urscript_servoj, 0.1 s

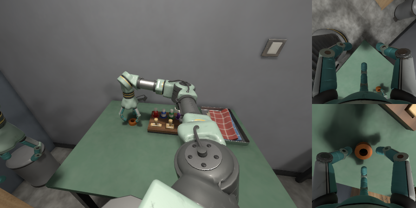R joints 72 69 -68 88 -136 116 47, 472 -493 48, 0 0 -100, -38 93 0, 66, tips 0 -41 146, 35 21 146, -35 20 146. L joints 106 1 -93 76 -125 118 39, 532 -42 183, 16 13 -98, 98 6 17, 67, tips 0 41 146, 36 -21 147, -36 -21 146. Torso joints 260. Base. Head -60 34. Camera 70 -80 534, 41 -71 -57, -87 -50 0
servoj([1.2572, 1.1998, -1.1851, 1.5342, -2.3656, 2.0306, 0.8131]) # right
rq_move(137) # right
set_thumb([0.000, -0.041, 0.146]) # right
set_index([0.035, 0.021, 0.146]) # right
set_middle([-0.035, 0.020, 0.146]) # right
servoj([1.8485, 0.0129, -1.6246, 1.3333, -2.1750, 2.0611, 0.6808]) # left
rq_move(135) # left
set_thumb([0.000, 0.041, 0.146]) # left
set_index([0.036, -0.021, 0.147]) # left
set_middle([-0.036, -0.021, 0.146]) # left
set_torso([0.260])
set_base([0.000, 0.000, 0.0000])
set_head([-1.0518, 0.6008])

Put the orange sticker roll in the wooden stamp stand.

servoj([1.2012, 1.1946, -1.1720, 1.5274, -2.3523, 1.9680, 0.8421]) # right
rq_move(136) # right
set_index([0.035, 0.020, 0.146]) # right
set_middle([-0.036, 0.021, 0.146]) # right
servoj([1.8483, 0.0131, -1.6248, 1.3325, -2.1749, 2.0610, 0.6801]) # left
set_thumb([0.000, 0.042, 0.146]) # left
set_base([0.000, 0.000, -0.0002])
